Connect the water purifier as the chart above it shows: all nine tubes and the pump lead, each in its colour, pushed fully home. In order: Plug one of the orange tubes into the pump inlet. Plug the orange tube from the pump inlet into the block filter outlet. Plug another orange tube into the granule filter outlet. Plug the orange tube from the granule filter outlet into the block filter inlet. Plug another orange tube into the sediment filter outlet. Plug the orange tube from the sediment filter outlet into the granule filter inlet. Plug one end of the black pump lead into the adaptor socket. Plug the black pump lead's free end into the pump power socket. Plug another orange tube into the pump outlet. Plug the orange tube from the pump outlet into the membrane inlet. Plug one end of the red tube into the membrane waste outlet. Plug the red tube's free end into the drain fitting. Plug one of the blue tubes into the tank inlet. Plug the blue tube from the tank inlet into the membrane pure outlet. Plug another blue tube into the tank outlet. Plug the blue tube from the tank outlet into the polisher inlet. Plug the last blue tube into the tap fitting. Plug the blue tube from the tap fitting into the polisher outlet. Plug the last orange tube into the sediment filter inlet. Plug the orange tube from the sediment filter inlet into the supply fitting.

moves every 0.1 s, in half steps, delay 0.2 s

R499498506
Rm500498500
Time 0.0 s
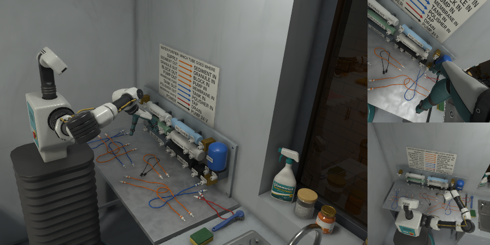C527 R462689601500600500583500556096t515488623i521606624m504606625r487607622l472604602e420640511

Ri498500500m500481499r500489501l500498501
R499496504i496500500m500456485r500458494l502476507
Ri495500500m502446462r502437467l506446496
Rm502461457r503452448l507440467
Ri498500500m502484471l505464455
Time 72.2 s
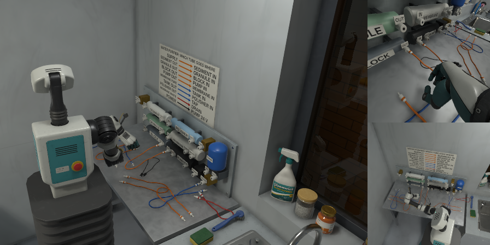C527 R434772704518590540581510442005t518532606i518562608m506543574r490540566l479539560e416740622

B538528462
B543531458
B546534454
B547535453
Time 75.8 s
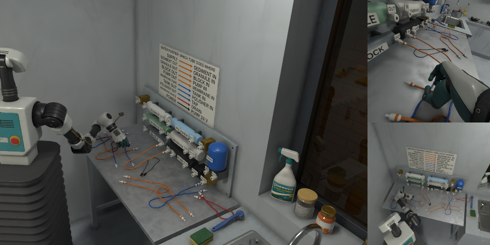C527 R422778716535591524558500418005t518532606i518562608m506543574r490540566l479539560e369741649

R528528521500504500500
R530532521
R525536516502504500500
R516538510
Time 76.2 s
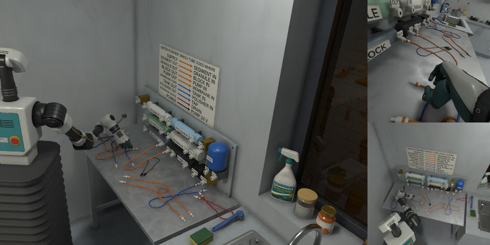C527 R428785720535591523556499417005t518532606i518562608m506543574r490540566l479539560e371736655

R505530503
R500518500500500500500
R498506498
R498500498
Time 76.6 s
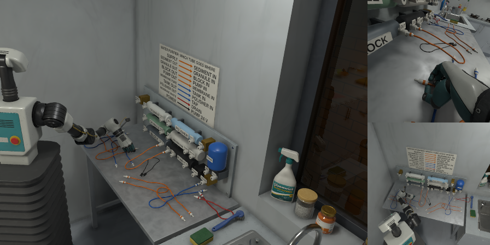C527 R430792722535591523554500416005t518532606i518562608m506543574r490540566l479539560e371732659

hold
hold
hold
Rt500505500i501495500
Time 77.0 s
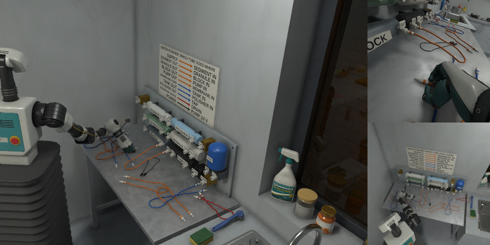C527 R430792722535591523555500416005t518532606i518562608m506543574r490540566l479539560e371732659

hold
Ri501495500
Ri500495500
Ri500495500
Rt500499499i500497498
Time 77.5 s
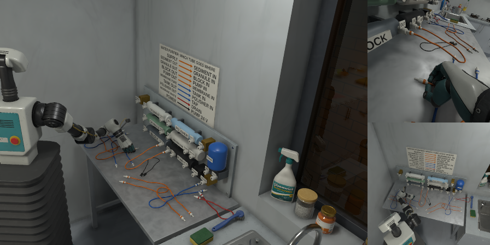C527 R430792722535591523555500416000t518536606i519556608m506543574r490540566l479539560e371732659

Rt500505497i501493496m500501498r500500498l500501498
Rt501510495i502490494m500500497r500500497l501500497
Rt501508497i502492496m500500497r500500497l501501497
R496488499t500504498i501495497m500500497r500500497l501501497
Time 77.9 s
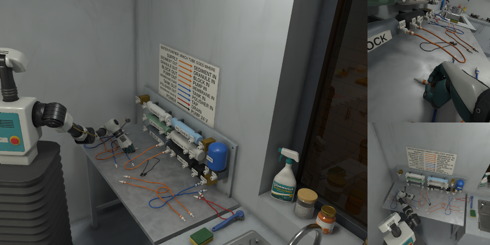C527 R430792722535591523555500416000t518537606i519554608m506543572r490540564l479539558e371732659

R496482499m500500497r500500497
R498476498t500504498m500500497r500500497l500500498
R499470496m500500497r500500497l500500498
R498468498m500500497l500500498
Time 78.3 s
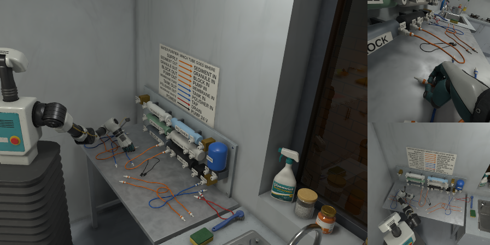C527 R430789722535591523555500416000t518537606i519554608m506543567r490540560l479540554e371733659

R498468498m500500497r500501498l500501498
R500474498l500501498
R500482498m500501498r499501498
Rr499501499l500501499
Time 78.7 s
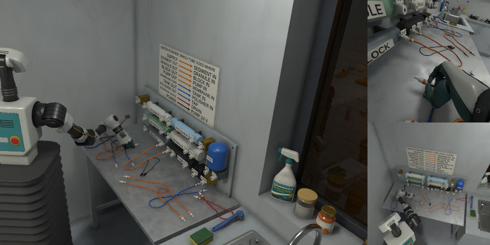C527 R430784722535591523555500416000t518537606i519554608m506543564r491541558l479541552e372734657

Rm500501499
Rr500502499
hold
R496492499
R490472500506502499500
R480450500515502499500
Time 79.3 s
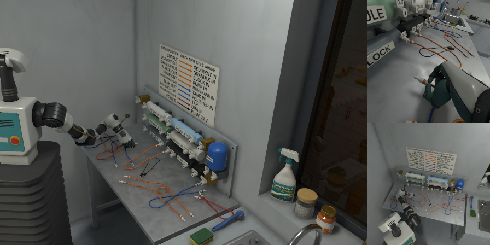C527 R430783722535591523555500416000t518537606i519554608m506545563r490543556l478542551e372734657

R471426500523500499500
R465408501529498500500t500505498i501494497
R463398500532494503500t500507497i501493496
R461396502534492505500t501508496i502492495
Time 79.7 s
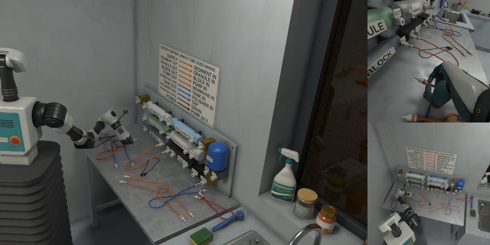C527 R426771723536587534554511417000t518537606i519554608m506545563r490543556l478542551e372739651

R461392502535490508500t501509496i502491495
R463392502536486506500t501510495i502490494
R465390503538482504500t500511494
R465392503540478505500i500489493
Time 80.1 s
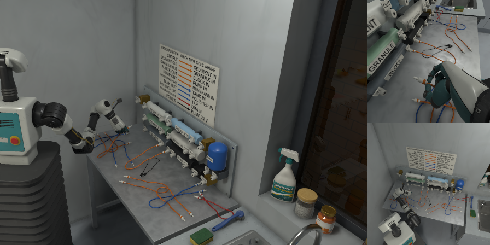C527 R418749724529577557558533426000t519537606i522553608m506545563r490543556l478542551e371742648

R465392501540474505500
R467392501539472500500t501508496i502492495
R469390501537472498500t500505498i500495497
R469390501535472497500
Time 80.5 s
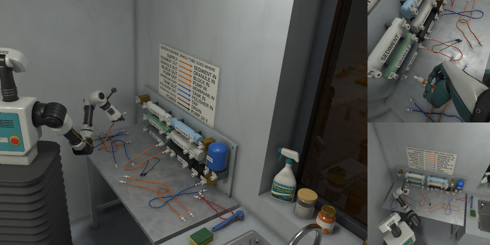C527 R410726726515557581568554450000t518537606i520553608m506545563r490543556l478542551e373742647

R467390501534472495500
R467390503532472495500
R467390503530472494500
R467390501528474492500
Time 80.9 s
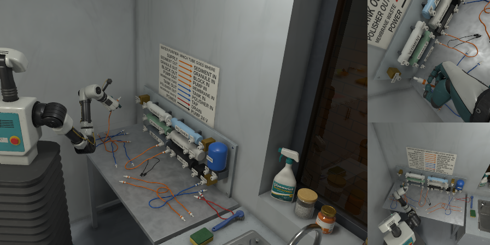C527 R403702727498534594577561479000t518537606i519554608m506545563r490543556l478542551e375739650

R467390501528476492500
R467390501526476493500
R469390501524478493500
R473390500522482493500
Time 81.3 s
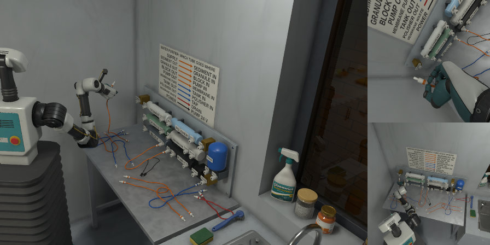C527 R396678728481515597581558507000t518537606i519554608m506545563r490543556l478542551e378732658

R498414489517496489500
R532446476509512486500
R560494468499526485500
R575536465491536486500
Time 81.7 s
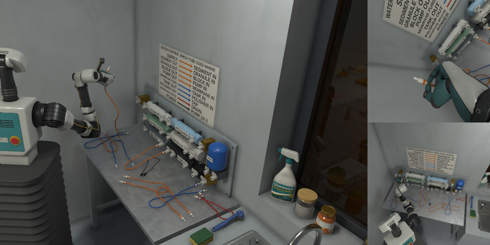C527 R394658727475504597584550520000t518537606i519554608m506545563r490543556l478542551e381723664

R579562466485538486500
R572570469480536487500t500506497i501493497
R566576471476534489500i501494497
R561580474473530490500i501493496
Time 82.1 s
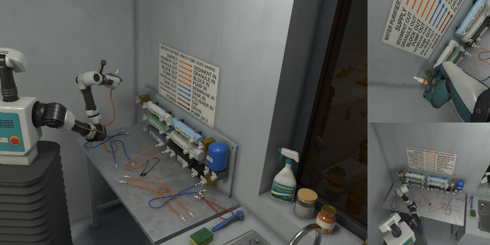C527 R411667720499513599591541495000t518537606i519554608m506545563r490543556l478542551e391729653

R558584478471524494500t501508496i502492495
R554586477470522496500t501509496i502491495
R550590476472520498500t500506497i501494496
R548592478471520500500i499493496
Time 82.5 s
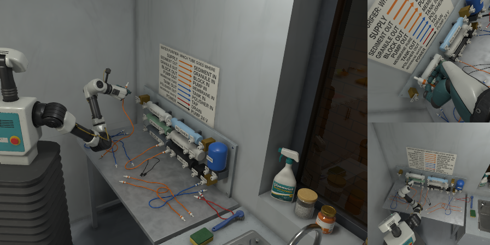C527 R426686715520531593590532470000t518537606i520553608m506545563r490543556l478542551e401733639

R546592477471518504500i499494496
R540592476470514506500i501493496
R533596470470508508500
R526598465469504510500i501494497
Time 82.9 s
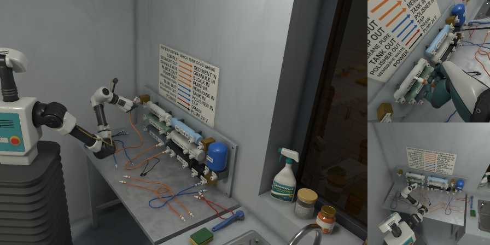C527 R437708710532550580584524452000t518537606i519553608m506545563r490543556l478542551e407734627

R519598461468500514500i501493496
R513598460467498519500t501508496i502492495
R516596465469502528500t501509495i502491494
R524596475472510535500t501510495i502490494
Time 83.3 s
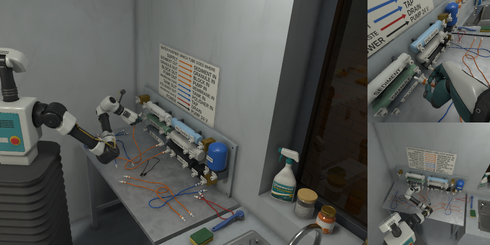C527 R443733701527572564581519445000t518537606i519553608m506545563r490543556l478542551e416731614

R546582504486522538500t501511494i501489493
R567562533500536537500
R561540540506534530500
R542522532508526520500
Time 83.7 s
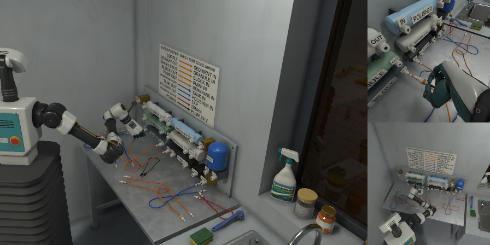C527 R453752700514584553564533431000t518537606i519553608m506545563r490543556l478542551e418727617

R528506522506514511500
R519498514
R511496506500502500500i502490494
R505496503t500507496i501493496
